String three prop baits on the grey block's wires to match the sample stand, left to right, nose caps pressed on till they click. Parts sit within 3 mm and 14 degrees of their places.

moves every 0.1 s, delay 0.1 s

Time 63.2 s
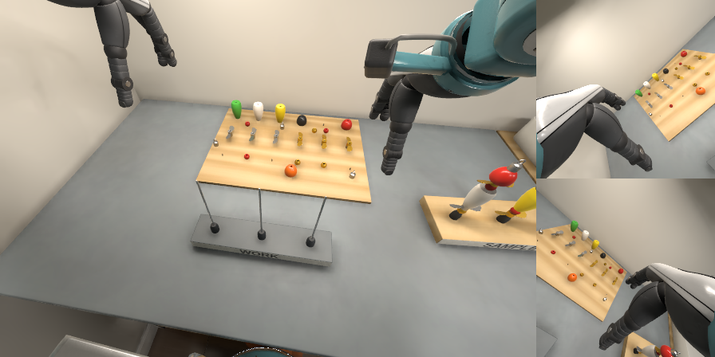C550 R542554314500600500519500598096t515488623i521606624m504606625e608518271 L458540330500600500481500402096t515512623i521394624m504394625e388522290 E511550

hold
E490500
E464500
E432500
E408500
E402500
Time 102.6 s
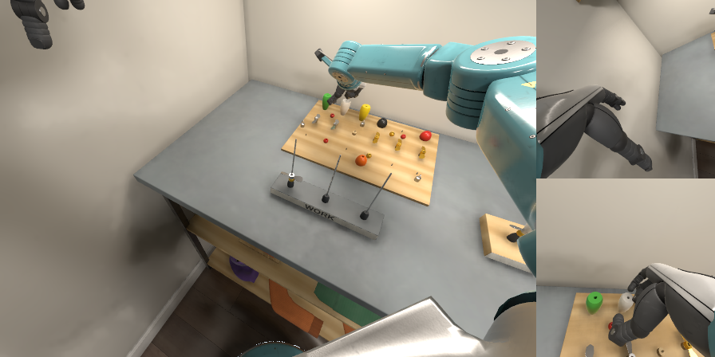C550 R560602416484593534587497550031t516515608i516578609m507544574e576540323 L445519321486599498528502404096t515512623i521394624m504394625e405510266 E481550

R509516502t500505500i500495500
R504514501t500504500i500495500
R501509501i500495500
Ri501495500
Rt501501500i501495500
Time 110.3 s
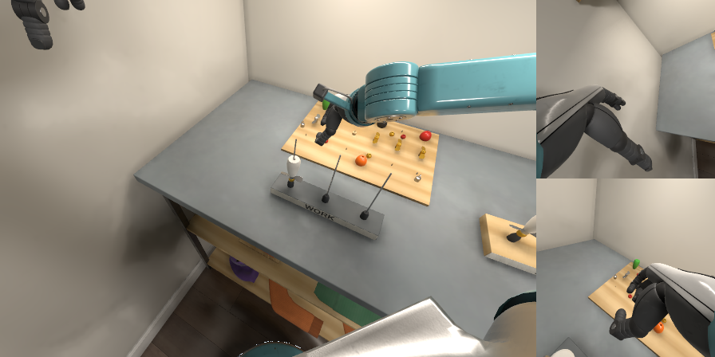C550 R531588359464592514534498594022t516521606i517573608m506544574e609530305 L445519321486599498528502404096t515512623i521394624m504394625e405510266 E481550

R513515548501518499500
R513515548501517498500
R513516549501517498500
R513516549502517499500
R513517548502517499500
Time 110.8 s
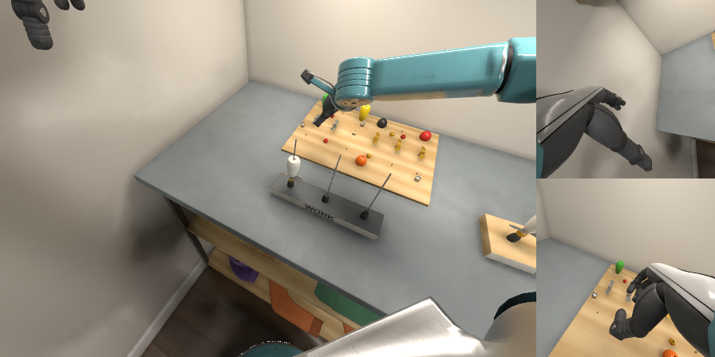C550 R539596385472593525561497579022t516521606i517573608m506544574e596532315 L445519321486599498528502404096t515512623i521394624m504394625e405510266 E481550

R513517546501516499500e462510517
R514519540501512499500
R514519531
R512518520501502500500
R509514511
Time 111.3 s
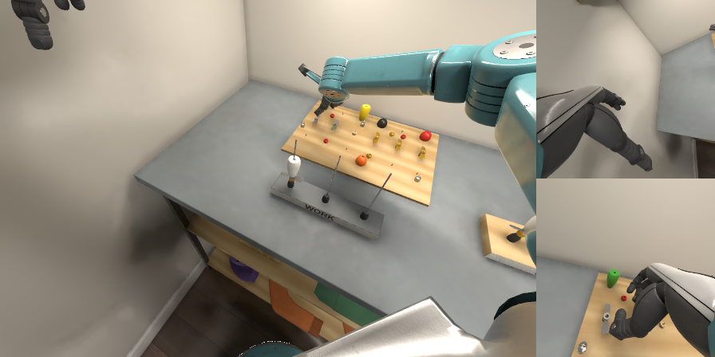C550 R547605407480593532577495564022t516521606i517573608m506544574e580538322 L445520321486599498528502404096t515512623i521394624m504394625e405510266 E481550

R505509505
R503506502
hold
hold
R500500500
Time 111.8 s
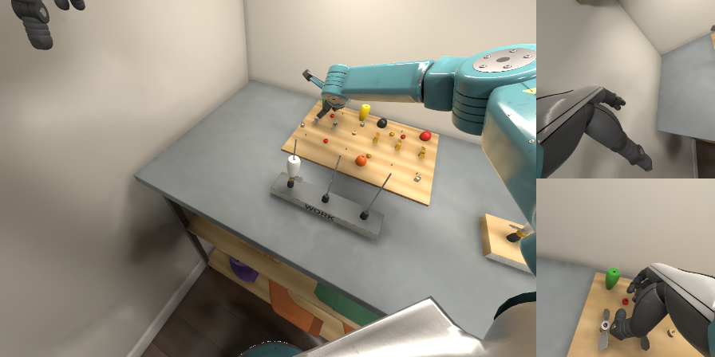C550 R549610410480592532577495563022t516521606i517573608m506544574e578542322 L445519321486599498528502404096t515512623i521394624m504394625e405510266 E481550

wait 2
R507506504t501505500i501495500
R513513507
R513516507i501495500
R509515505i500495500
R505511503t500501500i500495500
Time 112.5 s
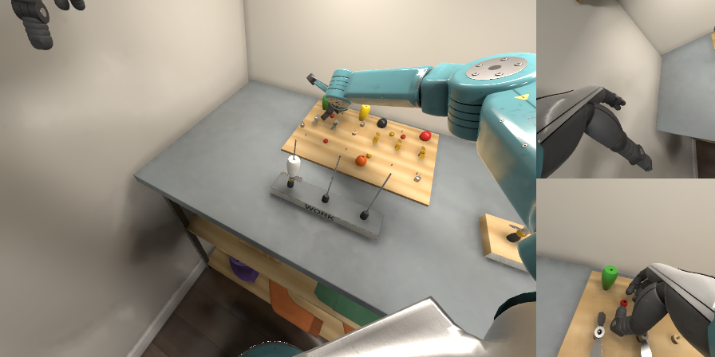C550 R553614412480593532577495563015t517525606i517568608m506544574e578545322 L445519321486599498528502404096t515512623i521394624m504394625e405510266 E481550

R502507501t500502500i500495500
Rt500503500i501495500
Rt500504500i500495500
Rt500504500i500495500
Rt500504500i500495500
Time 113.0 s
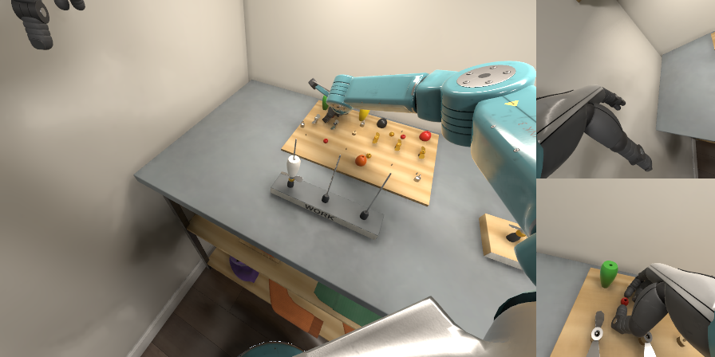C550 R554617413480592532577495563009t517528606i518561608m506544574e577547322 L445519321486599498528502404096t515512623i521394624m504394625e405510266 E481550

R501498500t500504500i501495500
R501493499t500504501i501495500
R499485498t500500499i500498498
R497477494t500502498i500497497m500500498
R492472484500499500500t501505497i501495496m500500497e517479496
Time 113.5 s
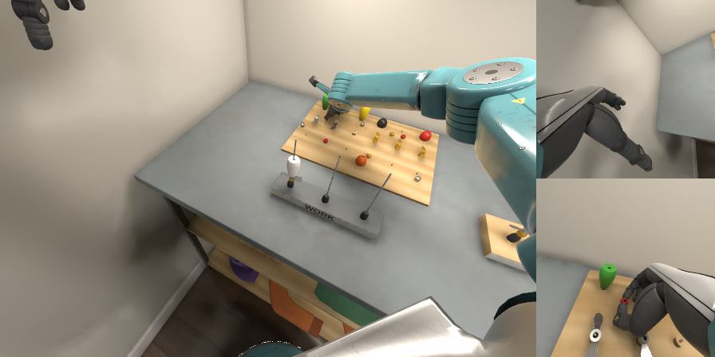C550 R554614413480592532577495563004t517531607i519557609m506544574e578545322 L445519321486599498528502404096t515512623i521394624m504394625e405510266 E481550

R487470474500498500500m500500497e521475494
R482472464499496500500t501505498i501494497m500500497e524478491
R479475457499494500500t500504498m500500497e524480489
R478477454500493500500m500500497
R478478454500493500500m500500497
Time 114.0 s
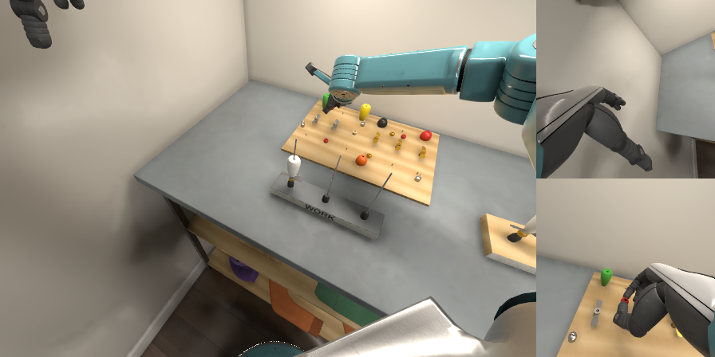C550 R547599398478592531574495567002t518533606i518557608m506544570e589534318 L445519321486599498528502404096t515512623i521394624m504394625e405509266 E481550

R477478454499493500500
R477478454499493500500m500500497
R477478454499493500500e507486494
R477477454499493500500m500500497
R477477454499493500500
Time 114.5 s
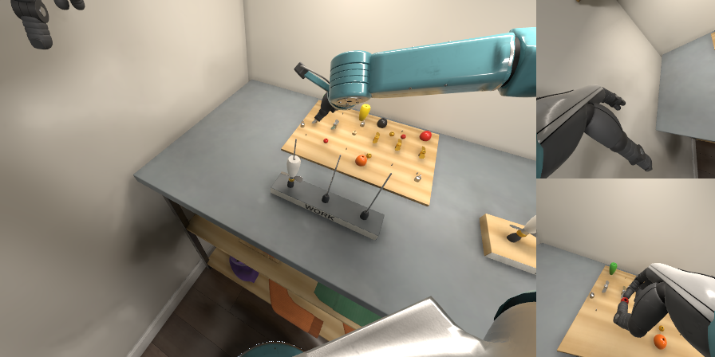C550 R535588374474592529565494576002t518533606i518557608m506544565e597528314 L445519321486599498528502404096t515512623i521394624m504394625e405510266 E481550

R477478454499493500500
R477478454499493500500m500501499
R477478454499493500500
R477479454499494500500e485481503
R478481456499495500500
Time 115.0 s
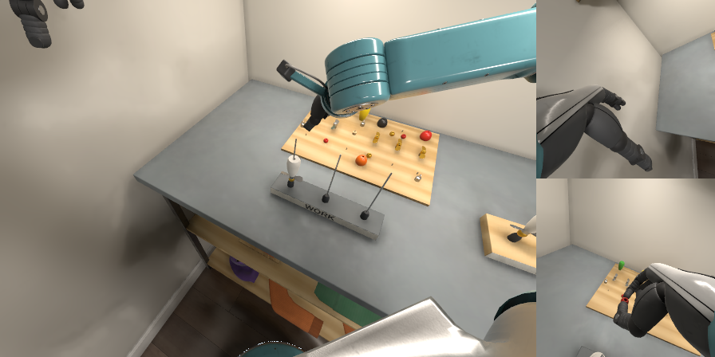C550 R524575350471592525555495583002t518533606i518557608m506545563e595521313 L445519321486599498528502404096t515512623i521394624m504394625e405509266 E481550

R482488464499496499500
R487497474
R494505489
R500508500
R502507504
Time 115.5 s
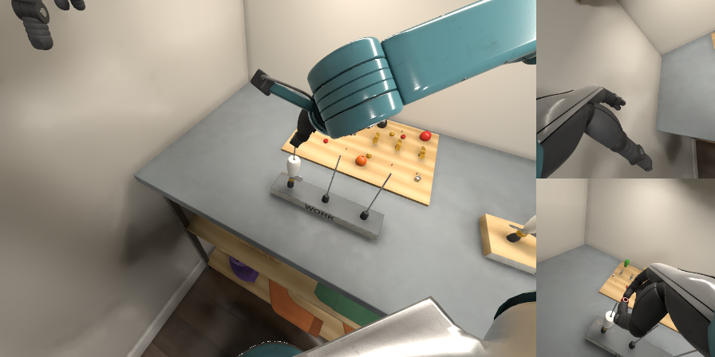C550 R516571334470593523550494586002t518533606i518557608m506545563e587516315 L445520321486599498528502404096t515512623i521394624m504394625e405510266 E481550

R502504503
hold
R500501500
hold
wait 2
R497499502
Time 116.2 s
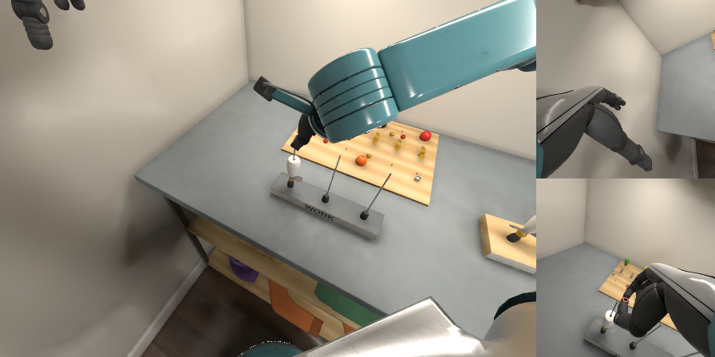C550 R517573335470593523550495586002t518533606i518557608m506545563e588517316 L445519321486599498528502404096t515512623i521394624m504394625e405510266 E481550

R495499504
R495501505
R496503504
R497504502
R499505501
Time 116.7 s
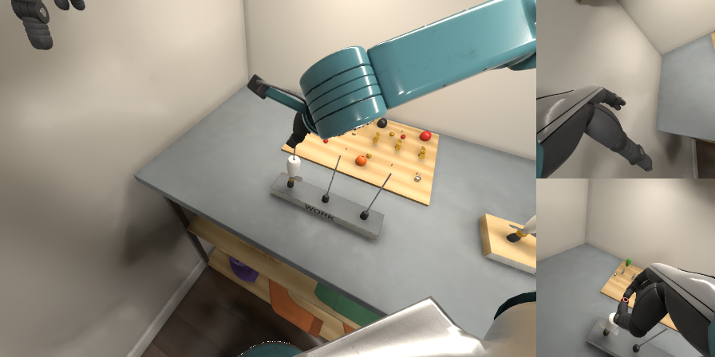C550 R515574337470593523550495586002t518533606i518557608m506545563e586518316 L445519321486599498528502404096t515512623i521394624m504394625e405510266 E481550

R500506500
R500507500
R500510500e497501501
R500515500
R500522500
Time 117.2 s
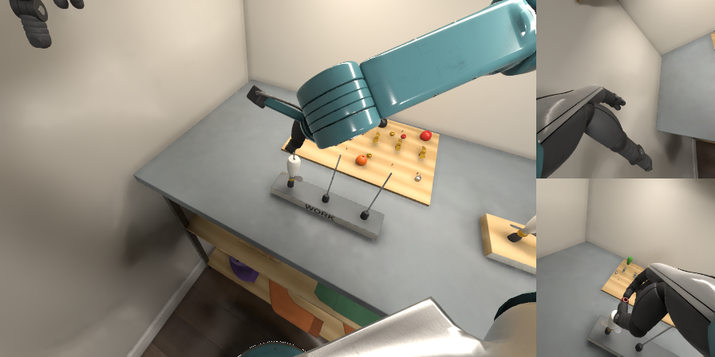C550 R515577337470593523550495586002t518533606i518557608m506545563e585518317 L445519321486599498528502404096t515512623i521394624m504394625e405509266 E481550

R500527500
R500524500
R500516500
R500508500
hold
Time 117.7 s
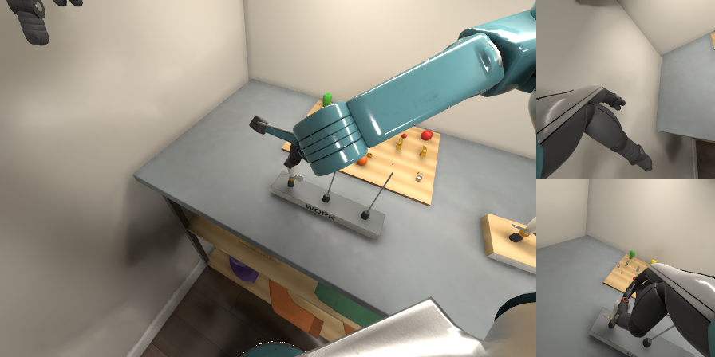C550 R514587336470593523550495586002t518533606i518557608m506545563e583524319 L445518321486599498528502404096t515512623i521394624m504394625e406509266 E481550

hold
hold
R500500500t500502499i501497499
R500501500t500500499i500499500
Rt500499500i500501500
R500500500t500498500i500502499
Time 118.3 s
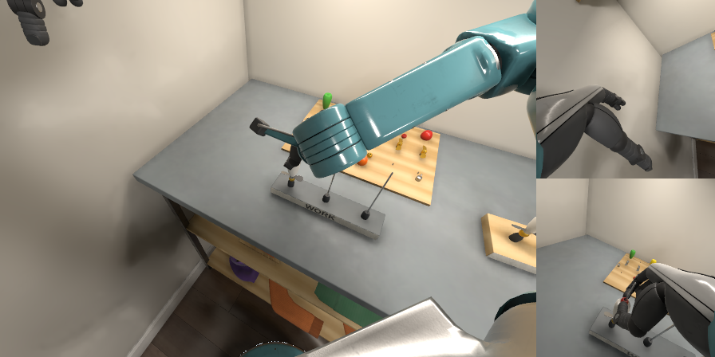C550 R515588336470593523550495586003t518533606i518558609m506545563e583525319 L445518321486599498528502404096t515512623i521394624m504394625e406509266 E481550

R501494500t500497501i500502499
R502487499t500496501i500503499
R504476498t499492501i498509500m500499504e508484494
R507469499t499492500i499511500m500499506
R517468505t499495499i499508500m500500506
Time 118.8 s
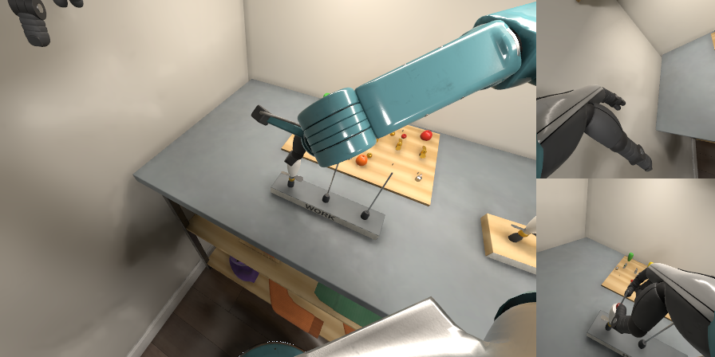C550 R516582336470593523550495586014t518526607i517565608m506544565e585522318 L445519321486599498528502404096t515512623i521394624m504394625e405510266 E481550

R528475512500502500500m500500506
R533490518500507501500m500500505
R532505519500513500500m500499504e519507491
R529512518500517499500m500500502e508507497
R526511517501518500500m500500501e502505499
